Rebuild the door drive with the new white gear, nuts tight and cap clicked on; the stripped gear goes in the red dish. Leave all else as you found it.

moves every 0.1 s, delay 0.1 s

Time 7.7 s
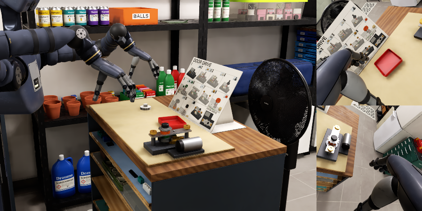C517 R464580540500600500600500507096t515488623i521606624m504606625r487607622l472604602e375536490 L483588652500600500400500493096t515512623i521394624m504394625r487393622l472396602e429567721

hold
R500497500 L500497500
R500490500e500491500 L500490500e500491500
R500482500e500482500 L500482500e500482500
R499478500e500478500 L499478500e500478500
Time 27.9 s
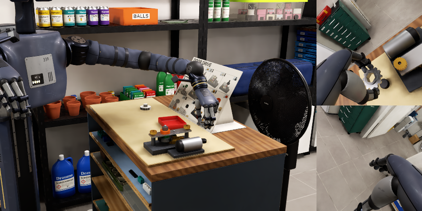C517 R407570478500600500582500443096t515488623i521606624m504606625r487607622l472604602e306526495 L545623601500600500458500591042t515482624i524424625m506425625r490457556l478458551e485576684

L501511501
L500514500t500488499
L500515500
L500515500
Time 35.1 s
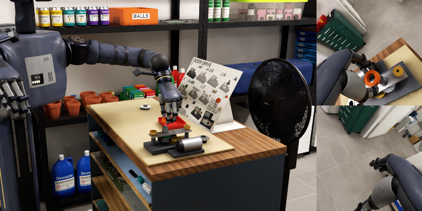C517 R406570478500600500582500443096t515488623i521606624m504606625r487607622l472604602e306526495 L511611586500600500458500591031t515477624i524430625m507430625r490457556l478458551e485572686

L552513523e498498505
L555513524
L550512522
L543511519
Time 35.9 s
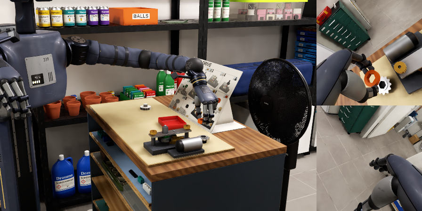C517 R407570478500600500582500443096t515488623i521606624m504606625r487607622l472604602e306526495 L545620601500600500458500591031t515477624i524430625m507430625r490457556l478458551e486574683

hold
hold
L500508501
L500516502
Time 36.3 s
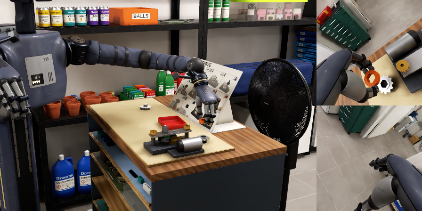C517 R406570478500600500582500443096t515488623i521606624m504606625r487607622l472604602e306526495 L545620600500600500458500591031t515477624i524430625m507430625r490457556l478458551e486574683

L500521502
L500520501
L500518500
L500516500
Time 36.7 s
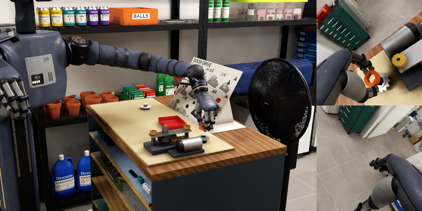C517 R407570478500600500582500443096t515488623i521606624m504606625r487607622l472604602e306526495 L546629601500600500458500591031t515477624i524430625m507430625r490457556l478458551e485578683

L500515500
L500513501
L500508500
hold
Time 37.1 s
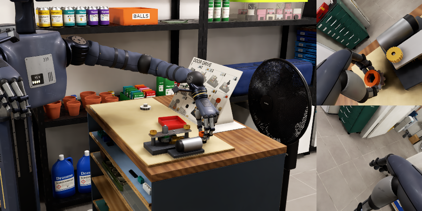C517 R407570478500600500582500443096t515488623i521606624m504606625r487607622l472604602e306526495 L546635601500600500458500591031t515477624i524430625m507430625r490457556l478458551e485580682

L499500500
hold
Lt501490498i499506498m500504498
Lt500497500i500502500m500502500
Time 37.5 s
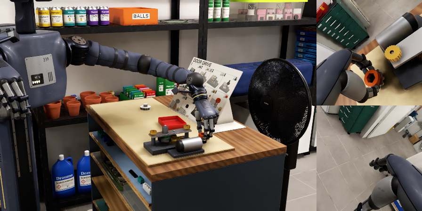C517 R406570478500600500582500443096t515488623i521606624m504606625r487607622l472604602e306526495 L545635601500600500458500591031t515477624i524430625m507430625r490457556l478458551e485580683

Lt500501500i500499500m500499500
Lt500502500i500498500m500498500
Lt500503500i500497500m500496500
Lt500504500i500496500m500496500
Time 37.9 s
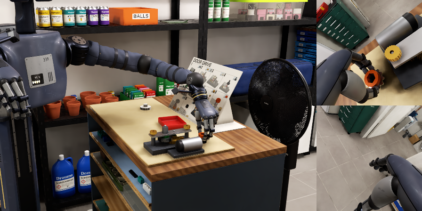C517 R406570478500600500582500443096t515488623i521606624m504606625r487607622l472604602e306526495 L545635601500600500458500591037t515479624i524427625m507428625r490457556l478458551e485580683

Lt500506500i500493500m500493500r500502504l500502504
Lr500501504l500501503
Lr500502507l501502506
Ll501501504
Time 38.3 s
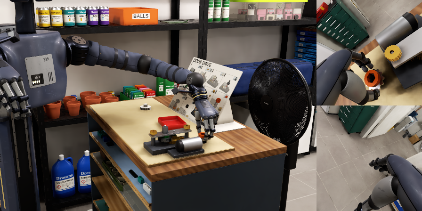C517 R407570478500600500582500443096t515488623i521606624m504606625r487607622l472604602e306526495 L545635601500600500458500591049t515485624i524421625m507421625r490459561l478460555e485580683

L500498500r500500503l501501504
L500490500r500500502
L500482500r500500502e502490502
L500475500l500500501
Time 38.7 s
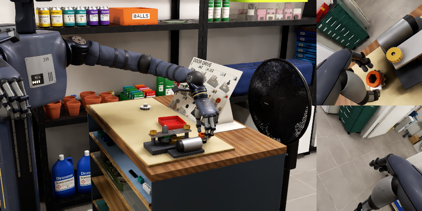C517 R407570478500600500582500443096t515488623i521606624m504606625r487607622l472604602e306526495 L545631601500600500458500591050t515485624i524421625m507421625r490459565l479461559e485578683

L499471500500503500500t500496500i500504500m500504500r500500501
L490471495500514500500t500495500i500505500m500505500
L480474491500527500500t500495500i500505500m500505500
L473481488500538501500t501496500i500502500m500501500
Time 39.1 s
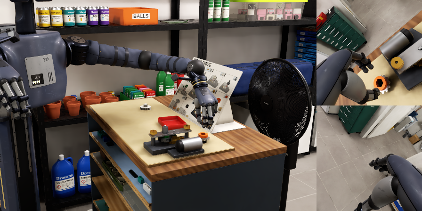C517 R407570478500600500582500443096t515488623i521606624m504606625r487607622l472604602e306526495 L541619599501600500477500597041t515481624i524425625m507426625r490459566l479461560e486574682

L469489486500544501500t500499500i500501500m500501500
L467494484500547500500t500496500i500503500m500503500
L466495484500548500500t500501500i500501500m500501500e509500469
L466495485501548501500t500501500e509498464
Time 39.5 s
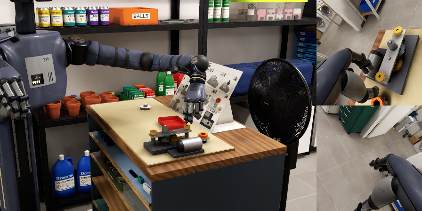C517 R407570478500600500582500443096t515488623i521606624m504606625r487607622l472604602e306526495 L527615593501600500543500590035t515478624i524428625m507428625r490459566l479461560e489575672

L466495485501548501500e508497461
L466496484500548501500e507497459
L466497484500548500500
L466497485501548500500
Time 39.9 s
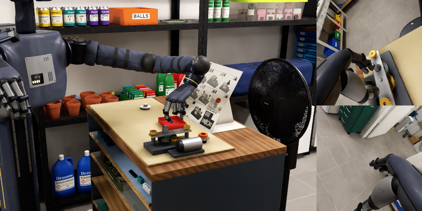C517 R407570478500600500582500443096t515488623i521606624m504606625r487607622l472604602e306526495 L513613587501600499592500540038t515480624i524427625m507427625r490459566l479461560e492574656

L466498485501548500500e503484463
L466499484501548500500e503469465
L468500486501545500500e501467467
L477507490501531501500e499476476
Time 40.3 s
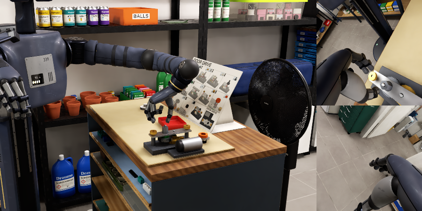C517 R407570478500600500582500443096t515488623i521606624m504606625r487607622l472604602e306526495 L498613580501600499596499471038t515480624i524427625m507427625r490459566l479461560e493564641

L489513496501516501500e498489488
L497510499500506500500e499497496
hold
hold
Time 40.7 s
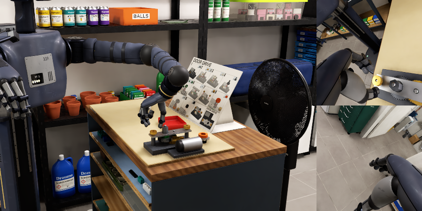C517 R407570478500600500582500443096t515488623i521606624m504606625r487607622l472604602e306526495 L496617579500600500590500457038t515480624i524427625m507427625r490459566l479461560e492561638

hold
hold
hold
L499507500
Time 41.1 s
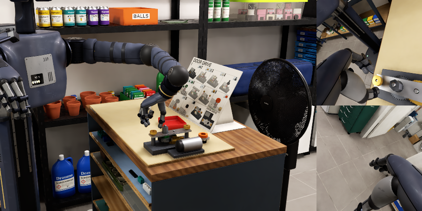C517 R406570478500600500582500443096t515488623i521606624m504606625r487607622l472604602e306526495 L495616579500600500590500457038t515480624i524427625m507427625r490459566l479461560e492561638

L499514500500499501500
L499517500
L500515499500500500500
L500509500
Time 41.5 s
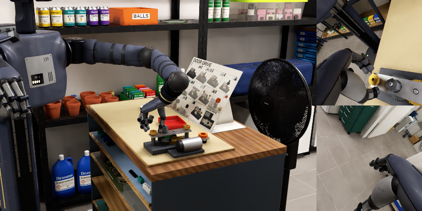C517 R407570478500600500582500443096t515488623i521606624m504606625r487607622l472604602e306526495 L495623579499600500591500458038t515480624i524427625m507427625r490459566l479461560e492565637

hold
hold
Lt500496500i500504500m500504500
Lt500488500i500512500m500512500
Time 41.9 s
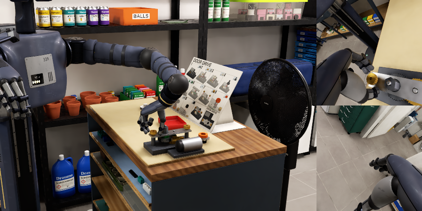C517 R406570478500600500582500443096t515488623i521606624m504606625r487607622l472604602e306526495 L495623579500600500591500458036t515479624i524428625m507428625r490459566l479461560e492565637

Lt500488500i500512500m500512500
Lt500497499i499502499m500502499
Lt501490497i499503498m499502498r500500499l500500498
Lt502480493i498507497m499507496r500500497l501500497
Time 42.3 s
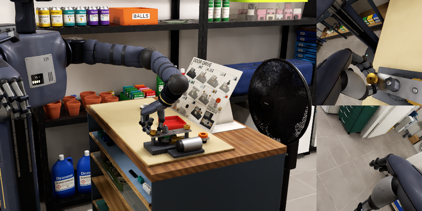C517 R407570478500600500582500443096t515488623i521606624m504606625r487607622l472604602e306526495 L495623579500600500591500458021t515472624i523436625m506436625r490459565l479461559e492565637

Lt503476492i499511497m499510496
Lr500500497l501499497
Lt502477492i499512497m500509497r500500497
Ll500500498
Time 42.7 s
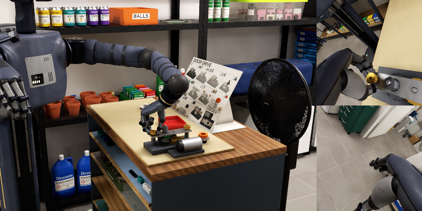C517 R407570478500600500582500443096t515488623i521606624m504606625r487607622l472604602e306526495 L495623579500600500591500458017t515470624i524438625m506438624r490460561l479460555e492565637

Lr500500497l500500498
L499500500500499500500l500500498
L499500500500494500500
L499499500500488500500t502476491r500499498l500499498
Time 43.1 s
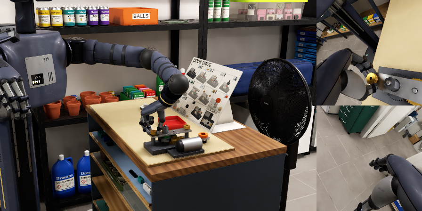C517 R407570478500600500582500443096t515488623i521606624m504606625r487607622l472604602e306526495 L495623579500600500592500461017t515470624i524438625m506438624r490460559l479460553e492565638

L499500500500484500500
L499500500500484500500
L499499500500484500500t504476492i497510496m500509496r499499499l500499499e501498514
L499500500500484500500
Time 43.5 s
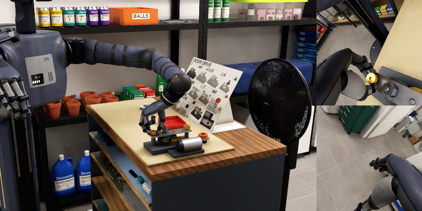C517 R407570478500600500582500443096t515488623i521606624m504606625r487607622l472604602e306526495 L495623579500600501599501483017t513470624i524438625m506438624r490459557l478459551e493566643

L499500500500484500500
L499499500499484500500r500499499
L499500500499484500500
L499500500500485500500
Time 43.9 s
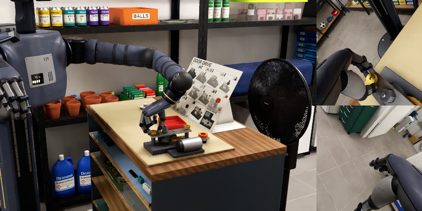C517 R407570478500600500582500443096t515488623i521606624m504606625r487607622l472604602e306526495 L495623579500600500600500507017t514471624i523438625m506438624r490457556l478459551e493566649

L499499500500491500500
hold
hold
L499500500500491500500t505477492i499509497m499508496
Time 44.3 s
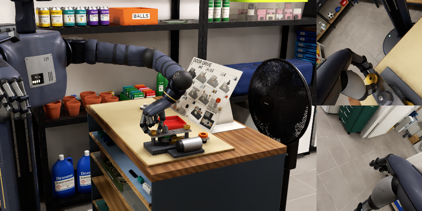C517 R407570478500600500582500443096t515488623i521606624m504606625r487607622l472604602e306526495 L495623579500600500599500515017t514471624i523438625m506438624r490457556l478459551e493566651

L499500500500480500500t505480493i499508497m499507497e500498518
L499500500500466500500t504482495i499507498m500506498
L499500500500456500500t503483495m500505498e496496541
L499499501500449500500t503484495i498506498m500504498
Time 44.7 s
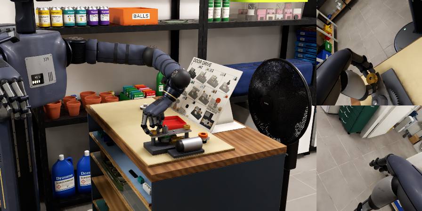C517 R407570478500600500582500443096t515488623i521606624m504606625r487607622l472604602e306526495 L495623579500600501582500557018t515471624i524438625m506438624r490457556l478459551e492565663

L499500501499447500500t503485495
L499500500499451500500t504486496e492484535
L499499500500458499500i499506498
L499499500500461499500
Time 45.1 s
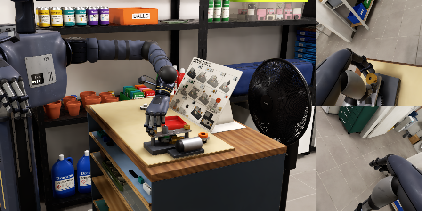C517 R407570478500600500582500443096t515488623i521606624m504606625r487607622l472604602e306526495 L495623579500600501525499597018t514471624i523437625m506437624r490457556l478459551e489560677

L499500500499463500500
L499500500499465500500
Re499500500 L498500500500465500500t503487497e499509503
L498500500500462500500e499525500
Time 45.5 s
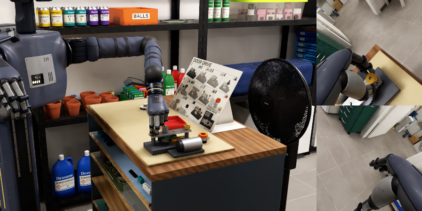C517 R407570478500600500582500443096t515488623i521606624m504606625r487607622l472604602e306526495 L495623579499600501472499596018t514470624i523437625m506437624r490457556l478459551e488559681

L499499499500458499500e501533492
L499499499500454499500e504531481
L500499499500452499500
L500499499500456499500
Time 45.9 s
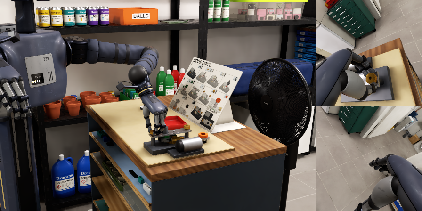C517 R407570478500600500582500443096t515488623i521606624m504606625r487607622l472604602e306526495 L495623579499600500419499559018t514470624i523437625m506437624r490457556l478459551e490571674

L499499499500466499500t503488497
L500499500500477499500t502493498i499504499m500503499
L500499500500488500500t500499500i500501500m500501500
Lt500501500i500499500m500499500
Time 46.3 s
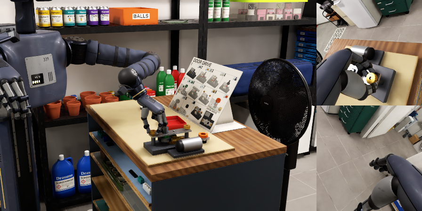C517 R407570478500600500582500443096t515488623i521606624m504606625r487607622l472604602e306526495 L495623579499600500403499526019t514471624i523436625m506436624r490457556l478459551e491574665

L499500499501500500500t500502500i500497500m500497500
L500500500501506499500t501503500i500496500m500496500
L500500500500515499500t500504500i500496500e499492514
L500500500500526500500t500504500i500498500m500498500r500500501l500500501
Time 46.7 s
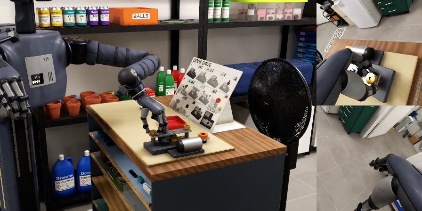C517 R407570478500600500582500443096t515488623i521606624m504606625r487607622l472604602e306526495 L495623579500600500407500536027t514474624i523432625m506432625r490457556l478459551e491573667

L500499501500539501500i500499500m500498500r500500503l500501503
L500500501500547501500t501501500i500499500r500501503
L501499501499545500500r500502506l501502505e494478526
L501499501499542500500i500499500l500500504e497469517
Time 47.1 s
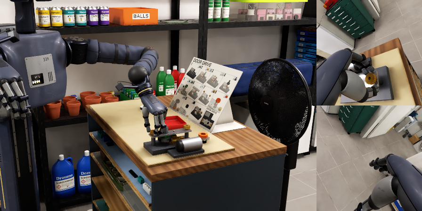C517 R407570478500600500582500443096t515488623i521606624m504606625r487607622l472604602e306526495 L495624579499600501445498583031t515476624i523431625m506430625r490459560l478460554e488567679

L501499500499539500500r500500504l500500503
L501499500499537500500r500500502l500500502
L501500500499536501500r500500502
L501499500499536501500l501500501e503501492
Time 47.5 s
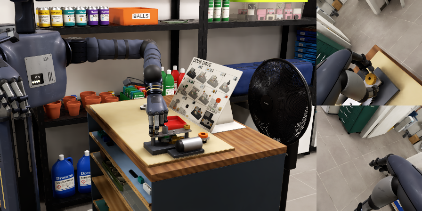C517 R406570478500600500582500443096t515488623i521606624m504606625r487607622l472604602e306526495 L495623579500600501498499600031t515476624i523430625m506430625r490459565l478460558e488562681

L500500500500538500500r500500502l501500501e505502486
L500500500500541500500
L500500500500545500500l500501501e508509471
L500500500500552500500
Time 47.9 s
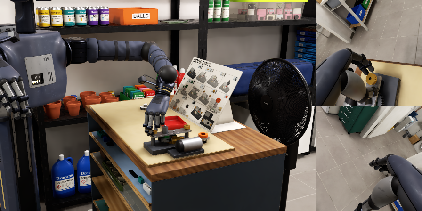C517 R406570478500600500582500443096t515488623i521606624m504606625r487607622l472604602e306526495 L495623579500600501555499583031t515476624i523430625m506430625r490459566l479461559e491564672

L500500499500557501500e508505452
L500500499500558501500
L500500499500557500500
L499500500500556499500e500498448
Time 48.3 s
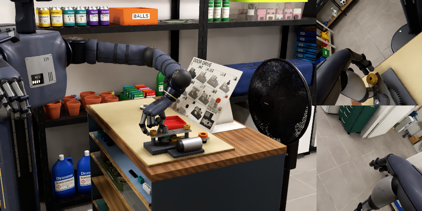C517 R407570478500600500582500443096t515488623i521606624m504606625r487607622l472604602e306526495 L495623579499600499599501514031t515476624i523430625m506430625r490459566l479461560e493567651

L500500501501548499500t500495500i500507500m500506500
L501499501501536499500i500510500m500509500
L500500501501523499500i500504500m500504500
L500500500t500501500i500504500m500504500
